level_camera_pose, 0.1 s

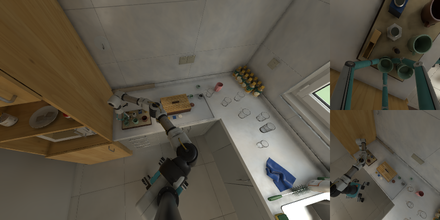R -413 1017 514, 0 100 0, 19 0 -98, 41, tips 0 -26 199, 23 14 199, -24 14 199. Base. Head -46 59. Camera 1074, 0 86 51, 100 0 0
R397754378500600500519500402041t500500500i500500500m500500500 B500500500 E500500

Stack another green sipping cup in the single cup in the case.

R397756378500600500519500402026t500510497i486492496m514492496
